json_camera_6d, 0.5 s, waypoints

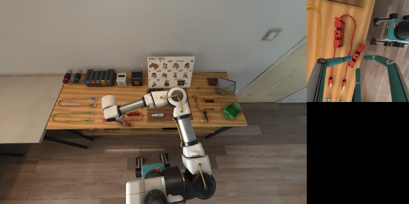R -245 145 905, 0 47 88, -30 84 -45, 40, tips 0 -26 200, 23 13 200, -23 13 200. Base. Camera 978, 0 -47 -88
{"arm": {"position": [-0.245, 0.145, 0.905], "rotation": [0.955, 0.261, -0.141, -0.296, 0.842, -0.450], "gripper": 0.040, "thumb": [0.000, -0.026, 0.200], "index": [0.023, 0.013, 0.200], "middle": [-0.023, 0.013, 0.200]}, "base": [0.000, 0.000, 0.000]}

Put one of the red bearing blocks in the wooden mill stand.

{"arm": {"position": [-0.245, 0.170, 0.955], "rotation": [0.958, 0.254, -0.136, -0.288, 0.847, -0.447], "gripper": 0.040, "thumb": [0.000, -0.026, 0.200], "index": [0.023, 0.013, 0.200], "middle": [-0.023, 0.014, 0.200]}, "base": [0.000, 0.000, 0.000]}
